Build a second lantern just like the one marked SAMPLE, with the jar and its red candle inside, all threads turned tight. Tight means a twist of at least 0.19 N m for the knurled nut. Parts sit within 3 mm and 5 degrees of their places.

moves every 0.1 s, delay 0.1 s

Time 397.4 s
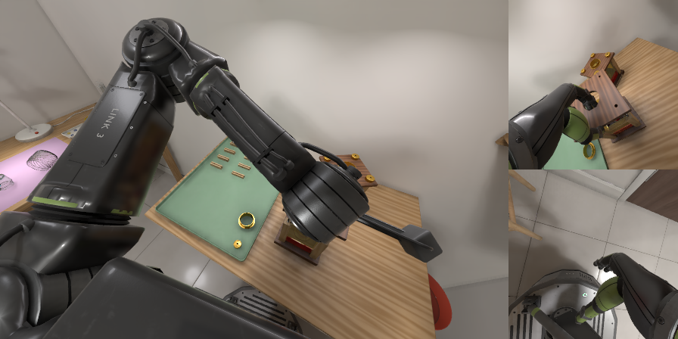C548 R571746185464576554550565443096t515488623i521606624m504606625r487607622l472604602e561619170 L539586292502600503449503414039t515482624i523428625m506428625r490458556l478458551e471522321 E519548

hold
hold
hold
hold
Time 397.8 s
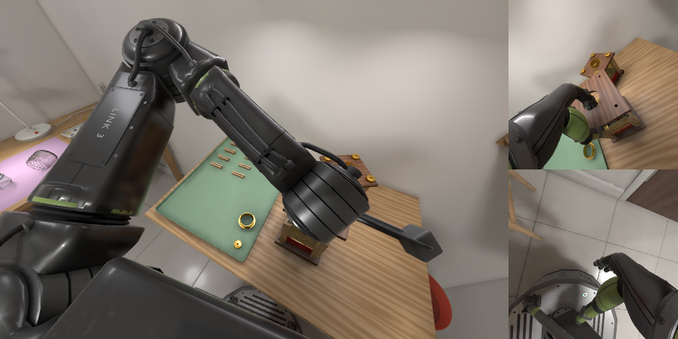C548 R571746184464576554550565443096t515488623i521606624m504606625r487607622l472604602e561619170 L539586292502600502449503414039t515482624i523428625m506428625r490458556l478458551e471522321 E519548

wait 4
L498499501
L497499501
hold
hold
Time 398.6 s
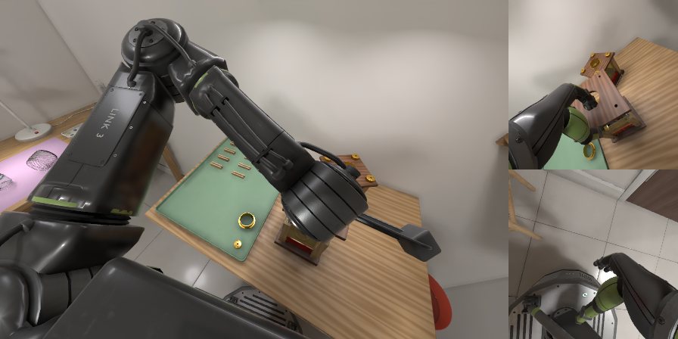C548 R571746184464576554550565443096t515488623i521606624m504606625r487607622l472604602e561619170 L539586292502600502449503414039t515482624i523428625m506428625r490458556l478458551e471522321 E519548

hold
L499517501500499500500e506506501
L499534501e512516503
L499533501e511518504
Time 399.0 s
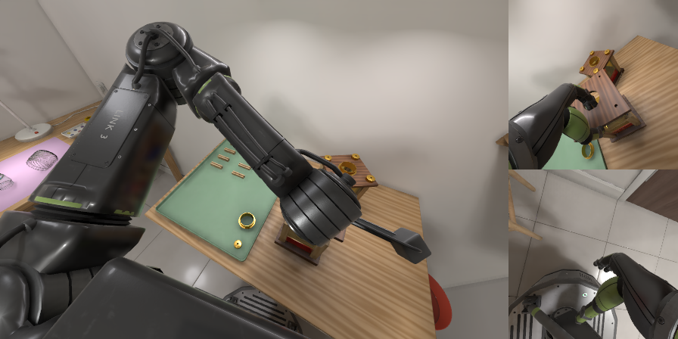C548 R571745184464576554550565443096t515488623i521606624m504606625r487607622l472604602e561619170 L539591292502600502450503414039t515482624i523428625m506428625r490458556l478458551e472523322 E519548

L499523501e507512503
L499512500e505507501
L499505500
L500501501
